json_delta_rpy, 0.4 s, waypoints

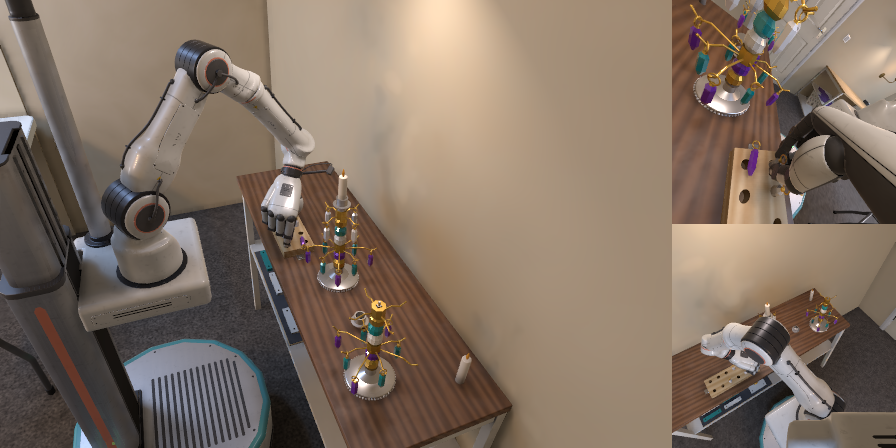R 440 115 55, -13 2 -99, -50 -87 4, 0, tips 28 51 176, 29 83 178, 7 57 91, -13 53 84, -30 54 77. Base. Camera 170 -952 945, 30 74 -60, 93 -36 3

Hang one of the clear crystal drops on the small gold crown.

{"arm": {"position": {"x": 0.3, "y": 0.0, "z": 2.2}, "thumb": {"thumb_x": 0.1, "thumb_y": 3.1, "thumb_z": -1.0}, "index": {"index_x": 0.1, "index_y": -4.1, "index_z": -1.1}, "middle": {"middle_x": 0.0, "middle_y": 0.0, "middle_z": -0.1}, "ring": {"ring_x": -0.3, "ring_y": 0.5, "ring_z": -0.3}, "little": {"little_x": 0.6, "little_y": 0.1, "little_z": 0.2}}, "base": {"forward": -0.1, "left": 0.0, "turn_left": 0.0}}
